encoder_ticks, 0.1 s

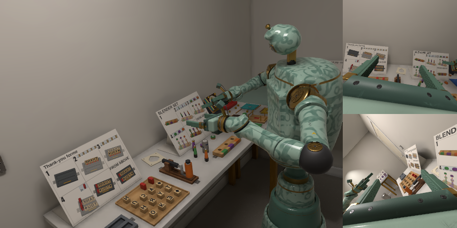R joints -1 71 -18 138 -28 -13 -53, 424 -193 304, 77 64 0, 54 -65 -54, 110. L joints 44 77 -46 138 17 -24 -112, 466 193 374, 79 -60 -7, -61 -79 -11, 110. Torso joints 411. Base. Camera 393 1269 837, 16 -92 -37, -98 -12 -12
2038,2857,1842,3624,1734,1906,1444,110,2545,2930,1526,3620,2239,1778,777,110,411,0,0,2048

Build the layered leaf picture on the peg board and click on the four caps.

2077,2971,1726,3628,1941,1695,1454,110,2546,2930,1526,3620,2241,1778,777,110,411,0,0,2048
